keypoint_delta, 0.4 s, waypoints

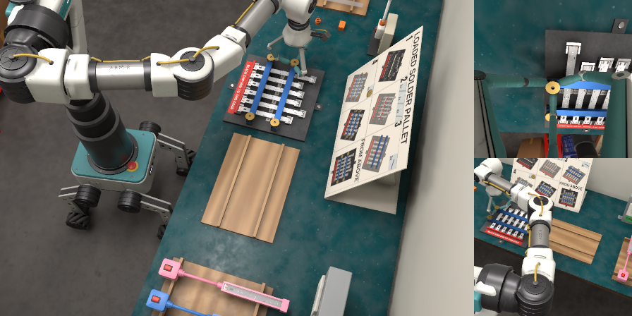R 129 1242 950, 0 100 0, -71 0 -71, 25, tips 0 -19 168, 17 10 168, -16 9 168. Base. Camera 1253, -3 89 46, 100 4 0

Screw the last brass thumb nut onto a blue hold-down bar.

R499500500496499466508500532t500509495i490494495m510494494 B500500500
